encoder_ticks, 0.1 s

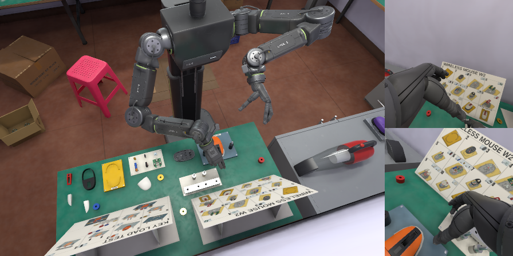R joints 33 32 -49 107 27 -69 51, 522 -80 88, -2 22 -97, 99 12 1, 65, tips 13 -4 105, 17 84 106, 4 62 102, -8 34 56, -18 33 50. L joints 115 40 -105 133 43 -73 154, 502 36 370, 42 -62 -66, -85 -53 -5, 81, tips 13 10 103, 18 -89 104, 3 -89 105, -11 -90 102, -24 -88 86. Torso joints 788. Base. Camera 823 -335 1028, -46 19 -87, 37 93 0
2419,2415,1496,3269,2354,1268,2624,65,13,-4,105,17,84,106,4,62,102,-8,34,56,-18,33,50,3352,2505,849,3559,2532,1218,3798,81,13,10,103,18,-89,104,3,-89,105,-11,-90,102,-24,-88,86,788,0,0,2048

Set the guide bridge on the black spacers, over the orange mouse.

2419,2415,1496,3269,2354,1269,2624,81,13,-10,103,20,89,104,5,89,105,-8,34,56,-18,33,50,3352,2505,849,3558,2532,1218,3798,81,13,10,103,18,-89,104,3,-89,105,-11,-90,102,-24,-88,86,788,0,0,2048
